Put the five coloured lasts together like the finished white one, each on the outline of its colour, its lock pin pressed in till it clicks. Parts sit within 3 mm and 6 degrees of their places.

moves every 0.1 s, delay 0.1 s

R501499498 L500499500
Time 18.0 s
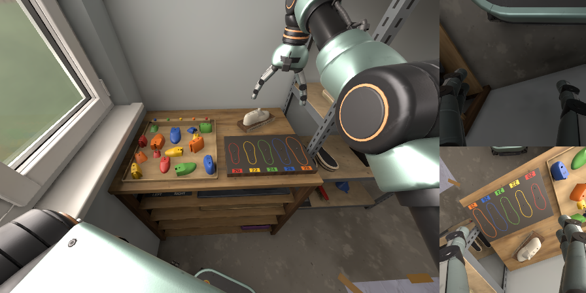C546 R547556365500600500407500536126t500425646i512574647m488574647e552519289 L433762269497599512461510408126t500575646i512426647m488426647e434627244

R503502499 L504496505500498500500
R506507502e505517505 L509491514500495499500
R510513504e507521506 L516484523499491499500
R514517505e507519505 L519477529499488499500
R516521505e507511502 L522470532499487499500
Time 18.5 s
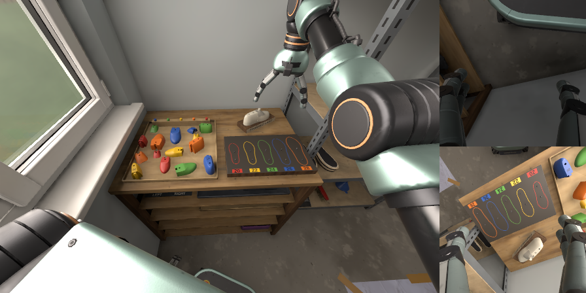C546 R551562367500600500407500536126t500425646i512574647m488574647e554527291 L439756278497599511473509404126t500575646i512426647m488426647e433626240

R515523505e507512502 L522464530499487498500
R514526504e507522505 L522459529499487498500
R513526503e507533506 L519457524498487499500
R513530502 L517454521498487499500
R512530500 L515452517499487499500
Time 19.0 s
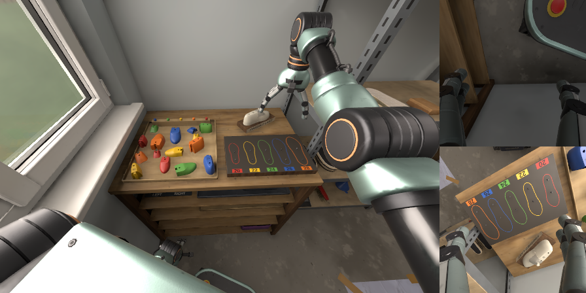C546 R558574370500600500407500536126t500425646i512574647m488574647e557535293 L449737291497600507494507400126t500575646i512426647m488426647e432624234

R511530498 L514450514499488499500
R510530497 L512449510499488499500
R510530496 L510448507499488499500
R510529496 L508448503498489500500
R509528495 L507446501498489500500
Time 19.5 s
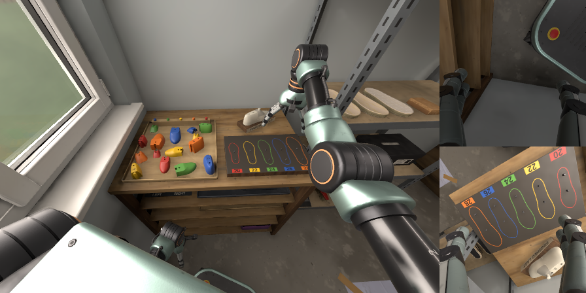C546 R564592369500600500407500536126t500425646i512574647m488574647e559557294 L456708297497600504518505402126t500575646i512426647m488426647e430621226

R509526495 L505445498499489500500
R508524495 L503450495499490500500
R506522495 L502453494499490500500
R504517496 L501462494499492500500
R503514496 L501471494499494500500
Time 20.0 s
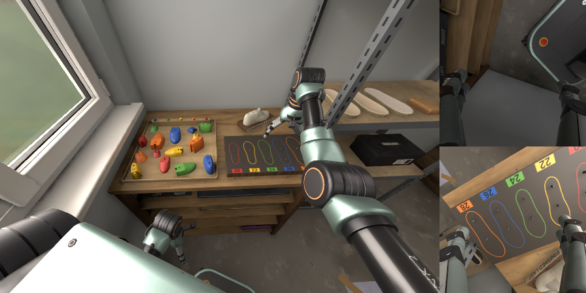C546 R567604368500600500407500536126t500425646i512574647m488574647e560567292 L457683296497600502535503406126t500575646i512426647m488426647e429619221

R502508497 L500482495
L500492497499499500500
hold
hold
hold
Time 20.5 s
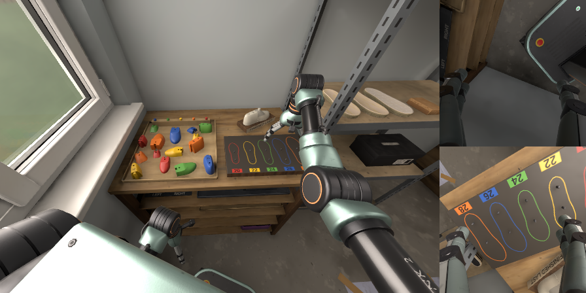C546 R568607367500600500407500536126t500425646i512574647m488574647e560570291 L457677294497600501539502408126t500575646i512426647m488426647e429618220

hold
R500498498
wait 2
R500499498
R500497498 L500498500
R500494498e500495500 L500494499e500496501
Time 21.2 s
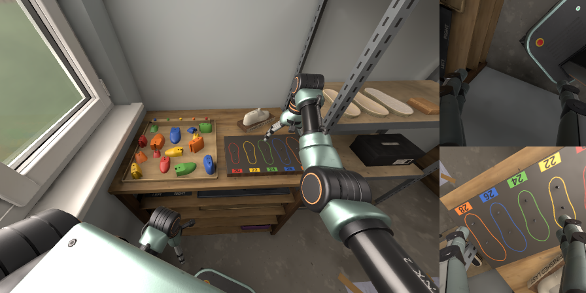C546 R568607367500600500407500536126t500425646i512574647m488574647e559571291 L457677294497600501538502408126t500575646i512426647m488426647e429618220

R500490499e500490500 L500490499e500490501
R500486499e500485500 L500486499e500485500
R500482498e501481500 L500482499e500482501
R500477498e501478500 L500477499e500479501
R500473498e501475501 L500473499e500478501
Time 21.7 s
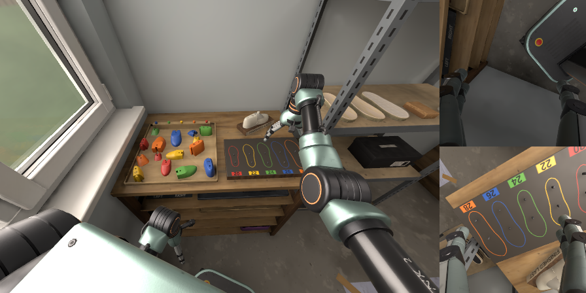C546 R568606367500600500407500536126t500425646i512574647m488574647e559571291 L457677294497600501538502408126t500575646i512426647m488426647e429618220

R500472499e501474501 L500472499e500479501
R501474499e501475501 L500475499e501479501
R501477498e501478500 L500478499e501479501
R500479498e500479500 L501479499e501480501
R500477499e500477500 L501478499e501479501
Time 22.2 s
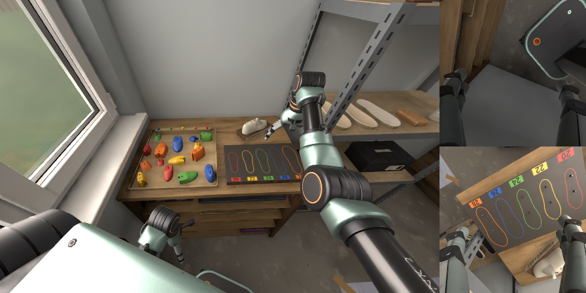C546 R568605367500600500407500536126t500425646i512574647m488574647e560571291 L457676294497600501538502408126t500575646i512426647m488426647e429619220

R500477499e501477500 L500478499e500479501
R500478499e501478500 L500478499e500479501
R500480498e500480500 L500480499e500480501
R500479498e500479500 L500479499e500480501
R500478498e501478500 L500478499e500479501
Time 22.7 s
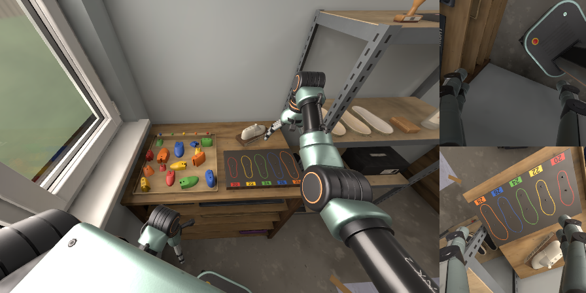C546 R568605367500600500407500536126t500425646i512574647m488574647e559570291 L457676294497600501538502408126t500575646i512426647m488426647e429618220

R500477499e501477500 L500477499e500479501
R500478499e501478500 L500479499e500479501
R500478498e501478500 L500478499e500480501
R500479498e501479500 L500478499e500479501
R500478498e501478500 L500478499e501479501
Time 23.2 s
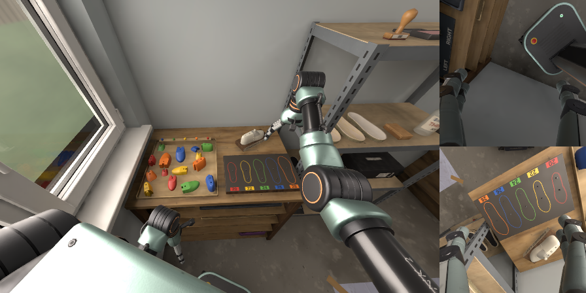C546 R568605367500600500407500536126t500425646i512574647m488574647e559571291 L457675294497600501538502408126t500575646i512426647m488426647e429619220

R500478498e501478500 L500479499e501480501
R501477499e501477500 L501478499e501479501
R501477499e501477500 L501478499e500479501
R500477498e501477500 L500477499e500479501
R500478498e500478500 L500479499e500480501
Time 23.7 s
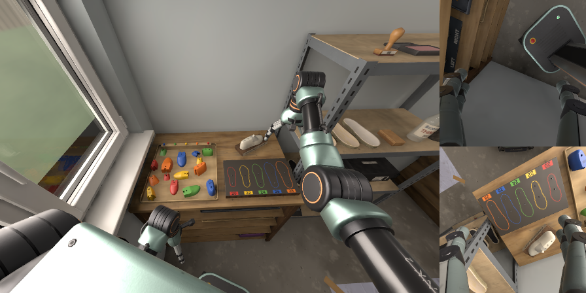C546 R568605367500600500407500536126t500425646i512574647m488574647e560571291 L457676294497600501538502408126t500575646i512426647m488426647e429619220

R500479498e500478500 L500479499e500480501
R500479499e501478500 L500479499e500479501
R500480499e501479500 L500479499e500479501
R500481498e500479500 L500482499e501479501
R500486498e500483499 L500486499e501482501
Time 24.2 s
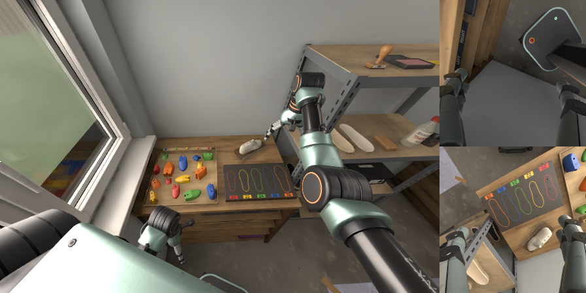C546 R568606367500600500407500536126t500425646i512574647m488574647e559570291 L457677294497600501538502408126t500575646i512426647m488426647e429618220

R500491498e500489500 L500491499e501489501
R500495498
hold
hold
hold
hold
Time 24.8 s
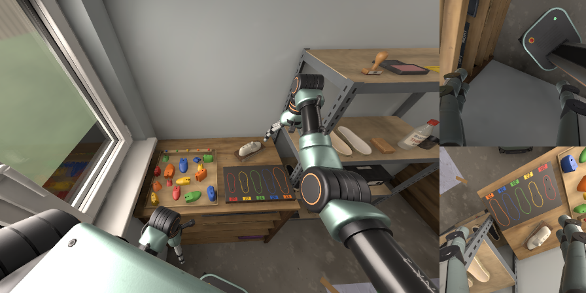C546 R568607367500600500407500536126t500425646i512574647m488574647e559571291 L457678294497600501538502408126t500575646i512426647m488426647e429618220

R505512495501501501500 L499499503t500493500i500507500m500507500
R510526491501503502500 L498499509t500488500i500512500m500512500
R514540487500504503500 L497500513t500489500i500511500m500511500
R516546484500505502500 L496500516500500501500t500491499i500510499m500510499
R518552478500505502500 L495501517t500493500i500511500m500511500
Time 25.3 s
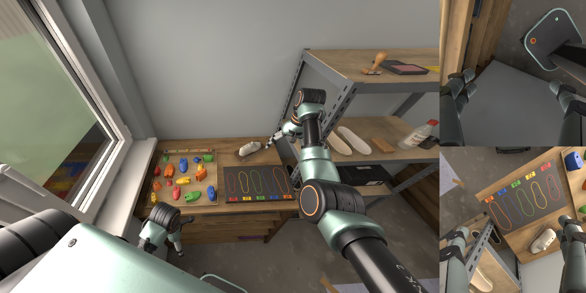C546 R572619363497600500408497540126t500425646i512574647m488574647e561579288 L456678299497600501538502408107t500563646i512439647m488439647e426619224

R517554473501506502500 L493501519t500494500i500511500m500511500
R517555467501506501500 L491502522499499501500t500494500i500511500m500511500
R516554463500506501500 L489502524t500493500i500504500m500504500
R515551461499505500500 L488502526t500493500i500504500m500504500
R514549458499505499500 L486503527500500501500i500500499m500500499
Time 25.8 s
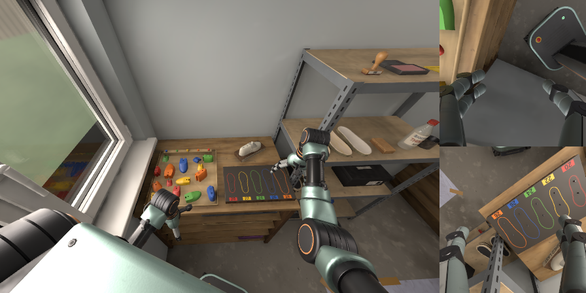C546 R581651346495600501414495550126t500425646i512574647m488574647e562606269 L451679312495600499539501408082t500552646i512452647m488452647e416622242

R512546454500504499500 L484503527t500495501i500508500m500508500
R511544450500504499500 L482503526500500501500t500500499i500502500m500502500
R509542446499504498500 L480504526499500501500t500497499
R508536446499503497500 L480504524499499501500t500488499i500508500m500508500
R506533443499502497500 L479505524t500498500i500499500m500499500
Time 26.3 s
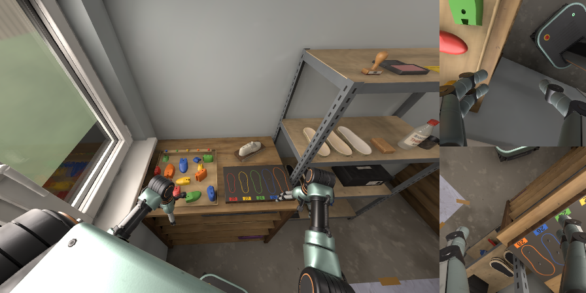C546 R586672323497600501417497556126t500425646i512574647m488574647e561620250 L442682325494600498540500408074t500547645i512456647m488456647e410620255

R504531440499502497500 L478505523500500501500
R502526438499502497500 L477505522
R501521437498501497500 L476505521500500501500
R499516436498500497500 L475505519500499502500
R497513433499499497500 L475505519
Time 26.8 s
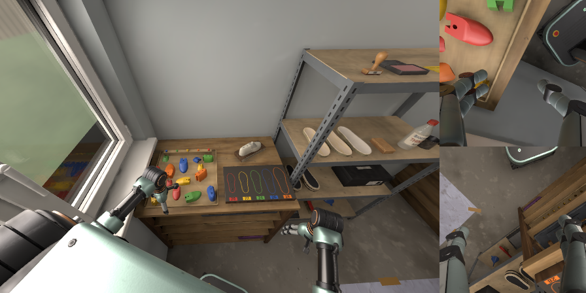C546 R587687287503600498419504558126t500425646i512574647m488574647e556629214 L429685339491600497540501409073t500546645i512455647m488455647e404616268

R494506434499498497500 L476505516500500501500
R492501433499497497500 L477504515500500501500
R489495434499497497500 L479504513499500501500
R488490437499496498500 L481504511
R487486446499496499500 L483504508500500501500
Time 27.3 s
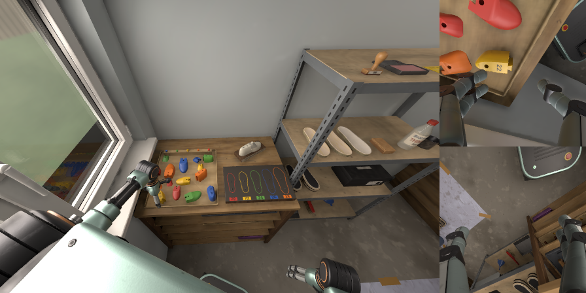C546 R582687253509600498416509554126t500425646i512574647m488574647e552621180 L417689347490599495541500409074t500546645i512455647m488455647e402613276

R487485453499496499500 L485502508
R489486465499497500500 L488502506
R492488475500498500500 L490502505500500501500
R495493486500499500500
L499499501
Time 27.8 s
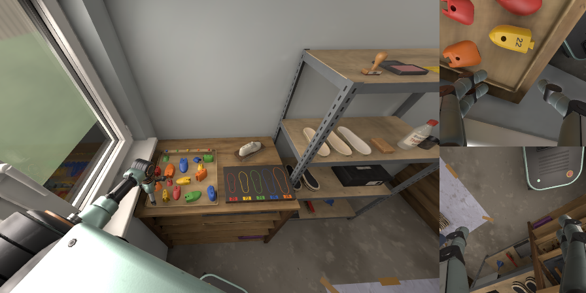C546 R577680237510600498414510550126t500425646i512574647m488574647e550611164 L411690351489599495541500409074t500546645i512455647m488455647e402612278

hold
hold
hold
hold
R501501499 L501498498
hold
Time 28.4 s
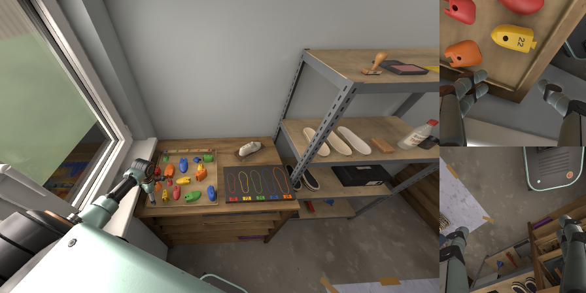C546 R576680236510600497414510549126t500425646i512574647m488574647e549610163 L411690351489599495541500409074t500546645i512455647m488455647e402612278

hold
hold
L504497502500496500500t500492500i500508500m500508500
L508496504500491499500t500488500i500512500m500512500
L510496504501484498500t500488500i500512500m500512500
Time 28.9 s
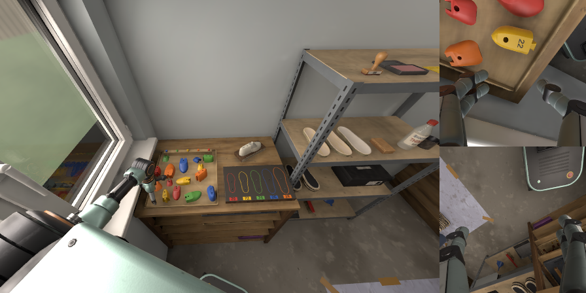C546 R577681237510600497414510549126t500425646i512574647m488574647e550610163 L413689352490599495546500411061t500540646i512461647m488461647e403613279

L509498503502476498500t500497500i500502500m500502500
L508499503502469498500t500486497i500511498m500511498
L509499503502465498500t500497500i500502500m500502500
L509499504502464498500t500485497i500512498m500512498
L510500504503462499500t500502501i500500501m500500501
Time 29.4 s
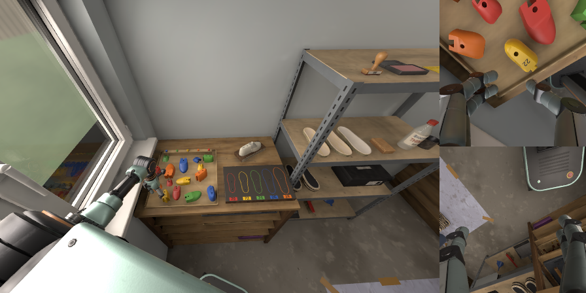C546 R577681236510600497414510549126t500425646i512574647m488574647e549610163 L417689353496600494582500443041t500528645i512471646m488471646e404613281

L510500504503462499500
L510500504503463499500
L509500503503466499500
L508500502503471500500
L507500502502478501500t500501500
